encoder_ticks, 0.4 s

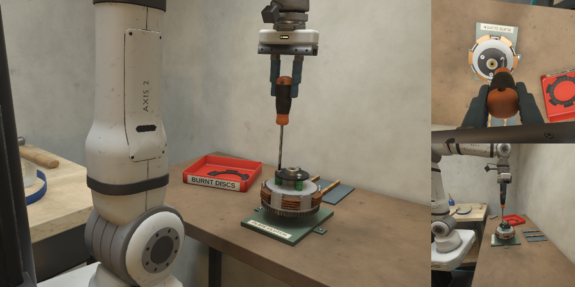R joints -9 -3 99 0 86 167, 437 56 291, -2 -1 -100, -36 93 0, 31. Torso joints 392. Camera -158 -445 384, 61 75 -26, 78 -63 2
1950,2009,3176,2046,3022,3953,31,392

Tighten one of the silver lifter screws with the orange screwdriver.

1943,2000,3180,2039,3017,3404,0,392
